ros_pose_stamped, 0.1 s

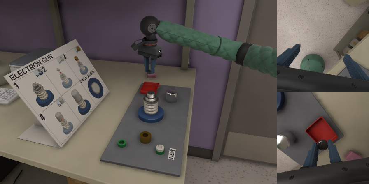R 499 -768 121, 0 0 -100, 67 -74 -1, 25. L 903 -25 314, 0 0 -100, 0 -100 0, 110. Camera 647 201 557, -8 -87 -49, -99 10 -2
right_pose: {position: {x: 0.4992, y: -0.7685, z: 0.1210}, orientation: {x: -0.933, y: -0.361, z: 0.002, w: 0.003}}
right_gripper: {position: 0.0249}
left_pose: {position: {x: 0.9027, y: -0.0248, z: 0.3140}, orientation: {x: -1.000, y: 0.000, z: 0.001, w: 0.001}}
left_gripper: {position: 0.1100}

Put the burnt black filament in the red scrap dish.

right_pose: {position: {x: 0.4993, y: -0.7721, z: 0.0977}, orientation: {x: -0.932, y: -0.362, z: 0.001, w: 0.000}}
right_gripper: {position: 0.0210}
left_pose: {position: {x: 0.9026, y: -0.0241, z: 0.3141}, orientation: {x: -1.000, y: 0.000, z: 0.000, w: 0.001}}
